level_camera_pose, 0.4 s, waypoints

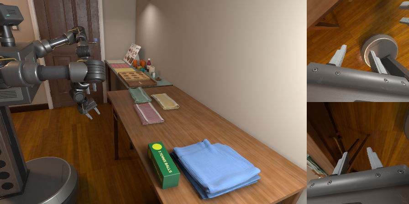R -363 597 1068, 31 86 41, -77 48 -43, 48. L -432 497 1251, 12 99 -7, -41 -1 -91, 59. Base. Camera 1353, 2 41 91, 100 -6 0
R409649517531586541423548457048 L392624563512599493459499409059 B500500500

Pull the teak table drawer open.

R416659525547561564444576469048 L402621570524597501500502400063
